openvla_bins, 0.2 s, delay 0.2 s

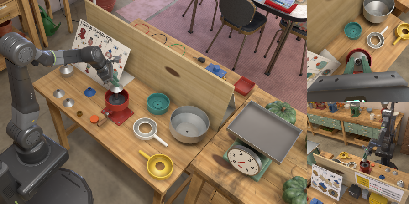R -190 -100 1599, 42 54 73, 12 76 -63, 22. Base. Camera 1423, 6 -64 -76

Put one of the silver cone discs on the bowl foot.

127 136 138 128 128 128 31 128 128 128
